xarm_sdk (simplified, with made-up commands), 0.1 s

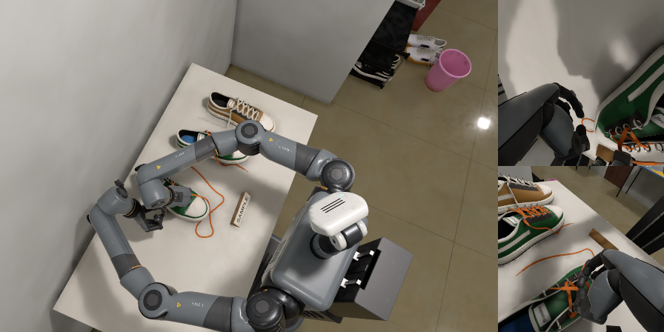R 524 5 108, 37 -8 -93, -83 -48 -28, 0, tips 18 38 108, 24 51 110, 6 45 64, -14 43 56. L 513 85 99, -62 -67 -42, 16 -63 76, 3, tips 17 -32 107, 25 -60 109, 6 -44 75, -13 -40 67. Base. Camera 238 274 1452, 8 -35 -93, -86 -50 11
right.set_servo_cartesian([524.2, 5.4, 108.4, -163.0, -14.2, -64.1])
right.set_gripper_position(0)
right.move_thumb(17.5, 37.7, 108.0)
right.move_index(24.3, 51.2, 109.7)
right.move_middle(5.6, 45.0, 63.5)
right.move_ring(-13.6, 42.8, 56.1)
left.set_servo_cartesian([513.1, 84.8, 99.4, 118.9, 29.5, -27.5])
left.set_gripper_position(29)
left.move_thumb(17.5, -32.3, 107.4)
left.move_index(25.2, -60.3, 108.8)
left.move_middle(5.6, -44.0, 75.0)
left.move_ring(-13.1, -40.1, 67.0)
base.move(0.0, 0.0, 0.0)

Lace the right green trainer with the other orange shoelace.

right.set_servo_cartesian([525.7, 7.0, 104.2, -163.0, -14.2, -64.1])
right.move_thumb(18.4, 43.7, 105.0)
right.move_index(24.3, 44.7, 105.6)
right.move_middle(5.6, 45.0, 63.4)
right.move_ring(-13.4, 42.3, 56.6)
left.set_servo_cartesian([513.2, 85.0, 99.4, 118.8, 29.5, -27.6])
left.set_gripper_position(32)
left.move_thumb(17.5, -31.7, 107.6)
left.move_index(25.3, -60.2, 108.9)
left.move_middle(5.6, -44.0, 74.5)
left.move_ring(-13.3, -40.7, 66.7)
